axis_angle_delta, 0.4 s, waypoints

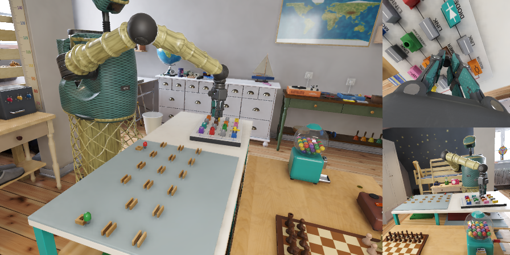R 654 287 86, 1 0 -100, -93 37 -1, 16. Base. Camera 1306 -755 441, -59 73 -34, 77 64 5

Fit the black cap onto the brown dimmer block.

position: -0.1 0.0 -2.8; rotation: 0.24 -0.96 -0.14 0.2; gripper: 0.0
base: 0.0 0.0 0.0
